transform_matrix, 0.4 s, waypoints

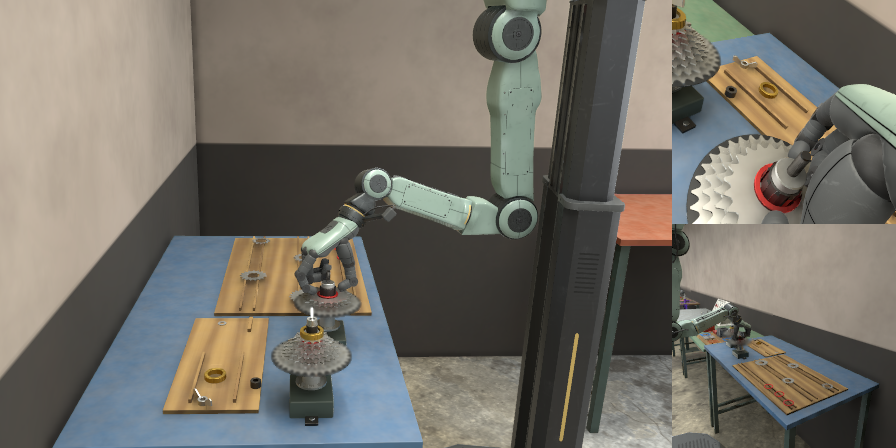R 433 187 121, -6 18 -98, 87 49 4, 31, tips 21 22 131, 21 91 132, 8 52 89, -13 48 79. Base. Camera 297 1452 678, 9 -95 -30, -99 -10 2
matrix: -0.485 0.872 -0.056 0.433 0.855 0.487 0.176 0.187 0.181 0.037 -0.983 0.121; gripper: 0.031; thumb: 0.021 0.022 0.131; index: 0.021 0.091 0.132; middle: 0.008 0.052 0.089; ring: -0.013 0.048 0.079
base: 0.000 0.000 0.000

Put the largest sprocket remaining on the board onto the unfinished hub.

matrix: -0.488 0.873 0.002 0.437 0.873 0.488 -0.002 0.178 -0.003 0.001 -1.000 0.201; ring: -0.013 0.048 0.080
